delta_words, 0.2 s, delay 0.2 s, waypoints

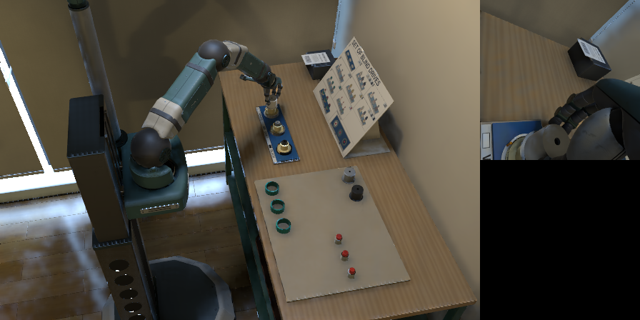R 115 1339 1628, 0 100 0, 56 0 83, 35, tips 15 21 125, 24 71 126, 7 71 126. Base. Camera 1434, -1 72 69, 100 1 0

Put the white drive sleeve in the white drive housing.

R left 1 down 26 tipaway 0 close 14t501512497i498493499m500493498 B500500500
